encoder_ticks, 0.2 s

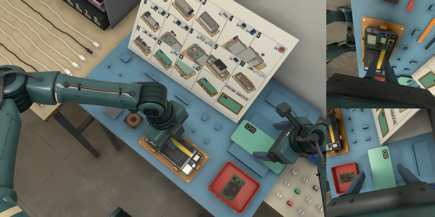R joints 75 17 -75 57 -92 78 -54, 592 -58 75, 1 34 -94, 100 0 0, 90. L joints 69 48 -82 105 86 -69 143, 441 137 53, 1 -35 -94, 100 -1 2, 22. Torso joints 376. Base. Camera 260 39 861, 27 21 -94, 63 -78 1
2896,2238,1194,2694,999,2935,1439,90,2834,2597,1114,3245,3025,1262,3677,22,376,0,0,2048

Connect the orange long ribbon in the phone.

2896,2238,1194,2694,999,2934,1439,90,2829,2633,1134,3187,3061,1259,3575,24,376,0,0,2048
